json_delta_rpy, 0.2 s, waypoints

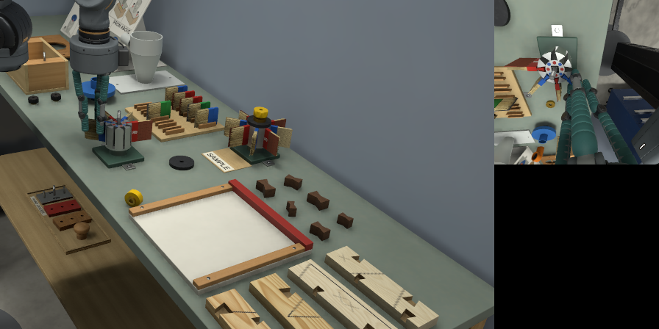R 374 -114 72, 0 0 -100, -72 -69 0, 25. Base. Camera -134 -1292 685, 56 68 -47, 81 -58 12

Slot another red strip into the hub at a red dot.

{"arm": {"position": {"x": 0.0, "y": 0.0, "z": 4.0}, "grip": 0.23}, "base": {"forward": 0.0, "left": -0.1, "turn_left": 0.0}}
